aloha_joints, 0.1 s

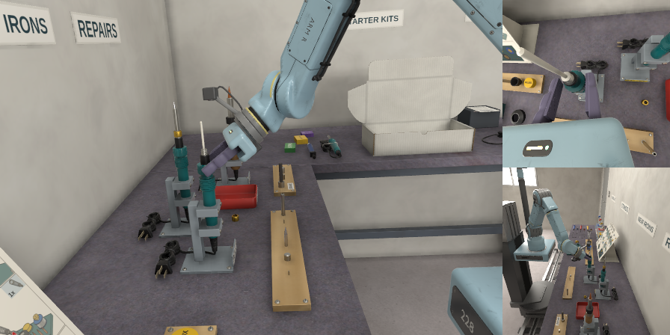R joints 54 38 9 112 81 47 24, 534 -320 199, 80 17 -57, 22 -98 1, 37. Torso joints 483. Base. Camera 411 347 404, 6 -95 -31, -100 -4 -7
[0.944, 0.671, 0.149, 1.950, 1.415, 0.824, 0.422, 0.52, 0.483, 0.000, 0.000, 0.000]

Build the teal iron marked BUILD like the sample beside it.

[0.938, 0.678, 0.137, 1.918, 1.332, 0.855, 0.458, 0.52, 0.483, 0.000, 0.000, 0.000]
